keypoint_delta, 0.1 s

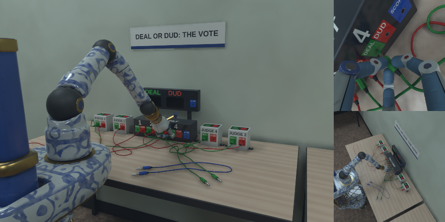R 4 440 1407, 40 72 57, -24 68 -69, 9, tips 0 -11 144, 12 5 144, -12 5 144. Base. Camera 489, 0 21 98, 100 2 0

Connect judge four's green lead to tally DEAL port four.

R502501505498505493502492506t500501500i485499493m515498493 B500500500
